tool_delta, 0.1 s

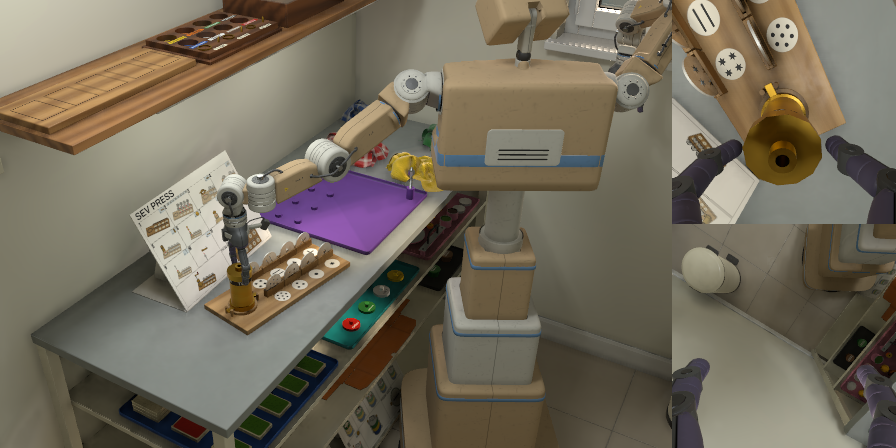R 868 957 2201, 0 100 0, -100 0 2, 126, tips 0 -74 146, 0 74 147. L -255 1150 1613, 0 100 0, 41 0 -91, 73, tips 0 45 146, 0 -45 147. Base. Camera 1285, 0 53 85, 100 0 0

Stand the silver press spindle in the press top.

R500500500i500500500 L500500497500500500502t500501500i500498500 B500500500
